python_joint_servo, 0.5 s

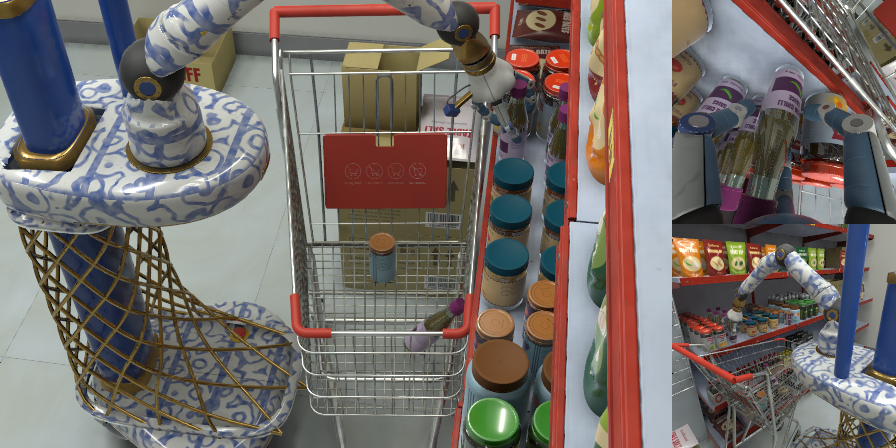R joints -9 43 9 88 -12 24 -76, 677 167 459, 43 13 -89, -18 98 6, 60, tips 0 -45 147, 29 17 146, -30 18 146. Torso joints 579. Base. Camera 669 -1261 1593, -17 69 -70, 98 19 -5
arm.servo_j([-0.152, 0.744, 0.155, 1.528, -0.202, 0.412, -1.335])
arm.gripper.move(0.060)
arm.move_thumb(0.000, -0.045, 0.147)
arm.move_index(0.029, 0.017, 0.146)
arm.move_middle(-0.030, 0.018, 0.146)
torso.move(0.579)
base.move(0.000, 0.000, 0.000)

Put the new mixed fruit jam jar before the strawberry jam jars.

arm.servo_j([-0.066, 0.650, 0.218, 1.489, -0.176, 0.550, -1.405])
arm.gripper.move(0.067)
arm.move_thumb(0.000, -0.042, 0.146)
arm.move_index(0.035, 0.020, 0.146)
arm.move_middle(-0.037, 0.021, 0.146)
